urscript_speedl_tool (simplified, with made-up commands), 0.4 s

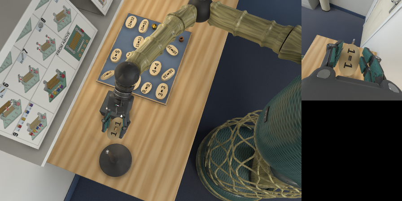R -138 1020 236, -24 71 -66, -94 -1 34, 57. Base. Camera 1369, 0 95 32, 100 0 0

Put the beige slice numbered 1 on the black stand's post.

speedl(in_tool([0.059, 0.001, 0.063, 0.00, 0.00, 0.00]), a=5)
rq_move(144)
set_base([0.000, 0.000, 0.000])
